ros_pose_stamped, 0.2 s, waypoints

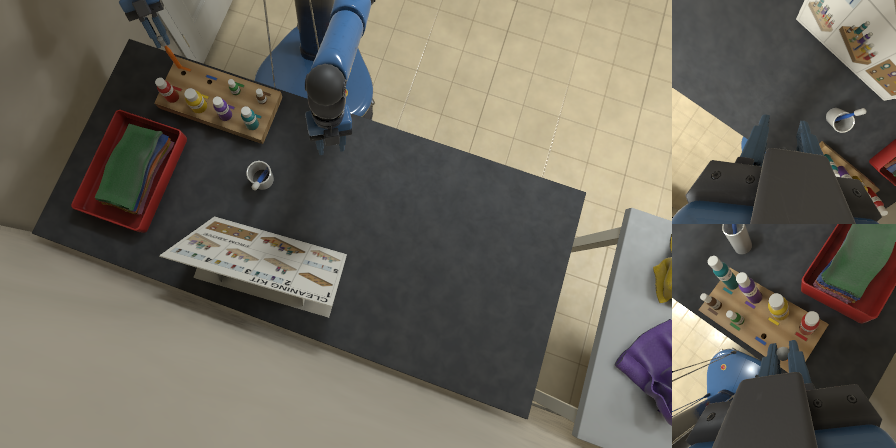R 395 -329 198, 49 29 -82, 51 -86 0, 16. L 660 188 277, 15 5 -99, 32 -95 0, 41. Base. Camera 1008 255 1188, -17 -3 -98, -15 99 0
right_pose: {position: {x: 0.3951, y: -0.3289, z: 0.1979}, orientation: {x: -0.919, y: -0.255, z: -0.289, w: 0.078}}
right_gripper: {position: 0.0158}
left_pose: {position: {x: 0.6597, y: 0.1877, z: 0.2772}, orientation: {x: -0.983, y: -0.162, z: -0.079, w: 0.014}}
left_gripper: {position: 0.0405}
base: {forward: 0.0000, left: 0.0000, turn_left: 0.000}

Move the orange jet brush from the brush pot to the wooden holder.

right_pose: {position: {x: 0.3945, y: -0.3303, z: 0.1837}, orientation: {x: -0.913, y: -0.279, z: -0.286, w: 0.086}}
right_gripper: {position: 0.0005}
left_pose: {position: {x: 0.6596, y: 0.1875, z: 0.2771}, orientation: {x: -0.983, y: -0.162, z: -0.079, w: 0.014}}
